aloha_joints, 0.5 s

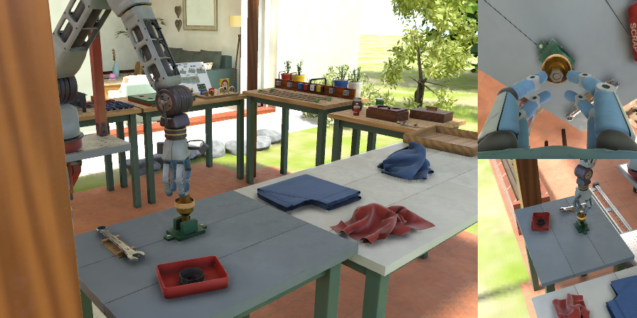R joints -19 37 115 0 27 67, 657 164 135, 0 0 -100, 67 -74 0, 29, tips 18 -23 147, 18 22 147, -18 19 146, -18 -19 146. Torso joints 556. Camera 1692 -491 590, -73 62 -29, 65 76 0
[-0.336, 0.645, 2.016, 0.000, 0.477, 1.173, 0.23, 0.018, -0.023, 0.147, 0.018, 0.022, 0.147, -0.018, 0.019, 0.146, -0.018, -0.019, 0.146, 0.556]

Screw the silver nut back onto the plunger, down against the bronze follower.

[-0.315, 0.668, 1.961, -0.002, 0.509, -0.045, 0.21, 0.018, -0.021, 0.147, 0.018, 0.021, 0.147, -0.018, 0.021, 0.146, -0.018, -0.021, 0.147, 0.556]
